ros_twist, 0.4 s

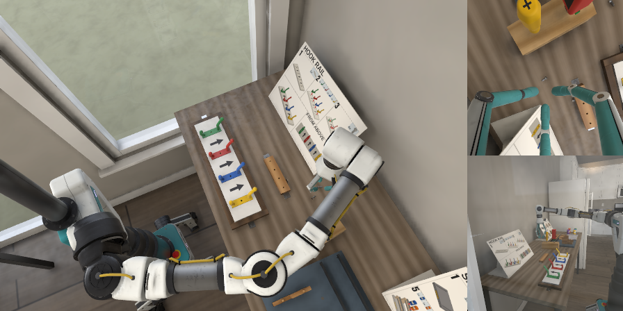R 703 -252 169, -1 1 -100, -50 87 1, 26, tips 0 -19 200, 17 9 200, -16 10 199. Base. Camera 350 -448 1176, 15 40 -90, 86 -51 -9

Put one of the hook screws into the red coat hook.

twist: {linear: {x: -0.005, y: 0.016, z: -0.163}, angular: {x: 0.00, y: 0.00, z: 0.00}}
gripper: {position: 0.026}
thumb: {thumb_x: 0.000, thumb_y: 0.000, thumb_z: 0.000}
index: {index_x: 0.000, index_y: 0.000, index_z: 0.000}
middle: {middle_x: 0.000, middle_y: 0.000, middle_z: 0.000}
cmd_vel: {linear: {x: 0.000, y: 0.000}, angular: {z: 0.000}}
